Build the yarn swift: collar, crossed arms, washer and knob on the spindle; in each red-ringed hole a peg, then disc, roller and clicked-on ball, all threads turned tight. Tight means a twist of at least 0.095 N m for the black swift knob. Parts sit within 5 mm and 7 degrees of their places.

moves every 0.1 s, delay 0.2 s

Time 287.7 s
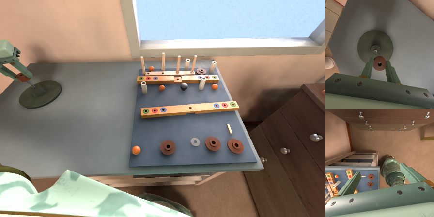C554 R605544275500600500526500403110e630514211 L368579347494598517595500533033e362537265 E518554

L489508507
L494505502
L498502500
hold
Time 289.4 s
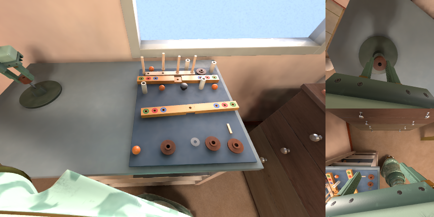C554 R605544275500600500526500403110e630514211 L362586351494598517595500533033e363536268 E518554

hold
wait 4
L499508500
L499516500
L499520500
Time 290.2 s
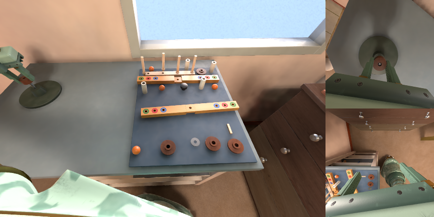C554 R605544275500600500526500403110e630514211 L362586351494598517595500532033e363536268 E518554

L499518500
L499512500
L499505500500499500516
L499501500
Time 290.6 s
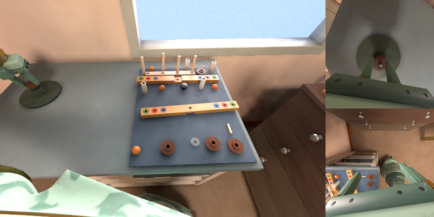C554 R605544275500600500526500403110e629514211 L362593351494598517595500532033e363537268 E518554

hold
hold
hold
hold
